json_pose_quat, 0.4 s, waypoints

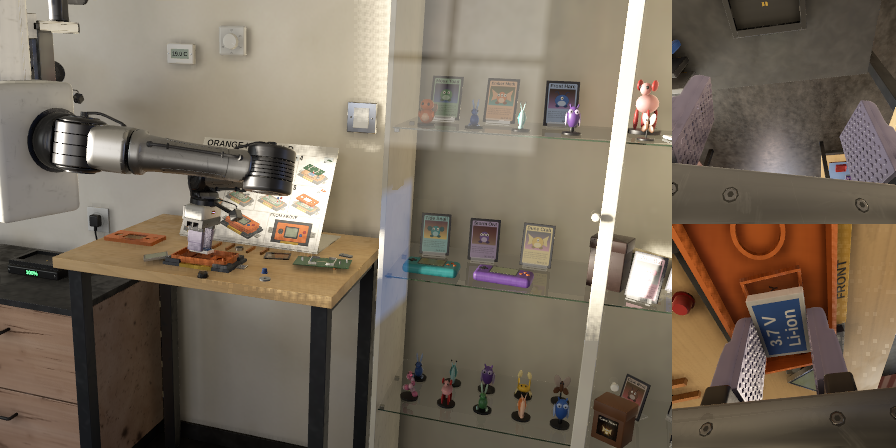R 370 -215 46, -12 4 -99, -95 -30 10, 33. L 412 443 262, 0 0 -100, 0 -100 0, 94. Base. Camera -774 -1432 527, 79 56 -25, 58 -81 3
{"right": {"position": [0.370, -0.215, 0.046], "rotation": [0.019, 0.804, -0.591, -0.059], "gripper": 0.033}, "left": {"position": [0.412, 0.443, 0.262], "rotation": [0.000, 1.000, 0.000, 0.000], "gripper": 0.094}, "base": [0.000, 0.000, 0.000]}

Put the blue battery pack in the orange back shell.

{"right": {"position": [0.369, -0.216, 0.042], "rotation": [0.020, 0.807, -0.588, -0.059], "gripper": 0.029}}
